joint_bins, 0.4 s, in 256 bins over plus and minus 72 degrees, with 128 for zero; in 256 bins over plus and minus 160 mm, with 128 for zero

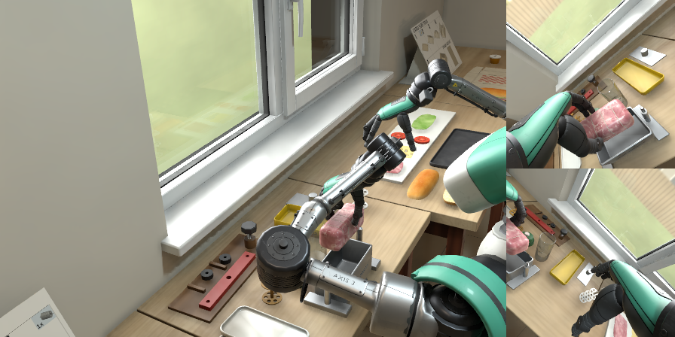R joints 112 59 -66 101 -87 85 -165, 528 -209 266, 0 1 -100, 87 49 1, 96, tips 15 -12 123, 21 106 124, 4 106 125, -13 107 122, -28 104 102. L joints 112 32 -74 119 71 -112 94, 454 55 196, 0 1 -100, -96 -28 0, 48, tips 15 -14 125, 24 -77 125, 6 -77 125, -10 -42 56, -22 -41 51. Torso joints 189. Base. Camera -291 879 897, 70 -54 -46, -63 -77 -6

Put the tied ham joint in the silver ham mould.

128 128 128 128 128 128 128 255 128 128 128 128 128 128 128 128 128 128 128 128 128 128 128 137 129 107 132 130 142 141 88 128 128 128 128 128 128 128 128 128 128 128 128 128 128 128 127 128 128 128
